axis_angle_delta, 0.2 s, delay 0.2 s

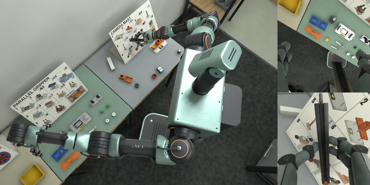R 414 -528 171, 80 3 -59, 36 -82 44, 14, tips 0 -16 144, 12 15 146, -12 15 146. L 694 317 409, 0 0 -100, 0 -100 0, 126, tips 0 75 145, 12 -74 147, -12 -74 147. Base. Camera 241 320 1434, 5 -33 -94, -97 -23 3

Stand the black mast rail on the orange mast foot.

right position: -6.0 -6.6 1.7; rotation: 0.34 -0.71 -0.61 29.2; gripper: 0.0; thumb: 0.0 2.7 -1.5; index: 0.0 -2.0 -0.9; middle: 0.0 -2.2 -1.0
left position: 0.0 0.0 0.0
base: 0.0 0.0 0.0
